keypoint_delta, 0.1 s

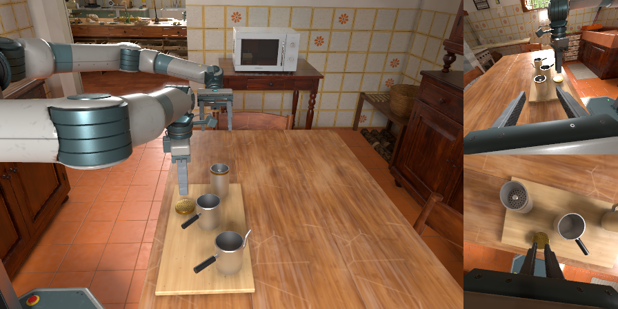R -126 523 756, 0 100 0, 14 0 -99, 19. L -43 442 1009, 8 41 -91, -100 0 -9, 80. Base. Camera 614, 1 48 88, 100 -2 0

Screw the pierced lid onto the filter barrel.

R500513500494500540506500461 L500500500 B500500500
